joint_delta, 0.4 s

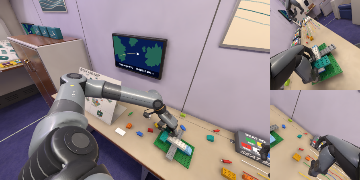R joints 29 48 -29 134 36 -94 48, 519 -139 982, 0 0 -100, 98 18 0, 25, tips 17 18 107, 27 75 109, 6 44 75, -13 40 66. L joints 46 82 -60 120 103 -44 -37, 490 194 855, 0 0 -100, -27 96 0, 12, tips 18 -26 107, 26 -64 107, 6 -44 72, -13 -41 64. Torso joints 622. Base. Head 45 35. Camera 113 62 1394, 58 58 -57, 71 -71 0

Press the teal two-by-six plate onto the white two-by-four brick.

R500500500500500500500501t500500500i500500500m500500500r500500500 L500501500501500500500488t501491498i500508498m500500498r500500498 B500500500
